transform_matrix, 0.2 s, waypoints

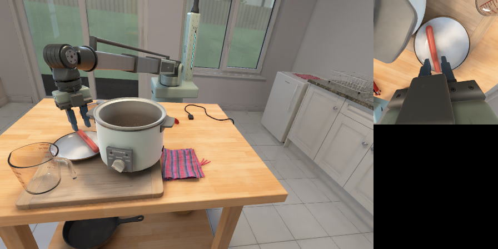R 904 -483 990, 7 12 -99, 50 -86 -7, 29. Camera 1543 -333 1343, -83 29 -48, 27 96 11
matrix: 0.863 0.499 0.073 0.904 0.489 -0.864 0.119 -0.483 0.122 -0.067 -0.990 0.990; gripper: 0.029

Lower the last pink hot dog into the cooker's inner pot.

matrix: 0.864 0.499 0.073 0.904 0.489 -0.864 0.118 -0.483 0.122 -0.066 -0.990 0.991
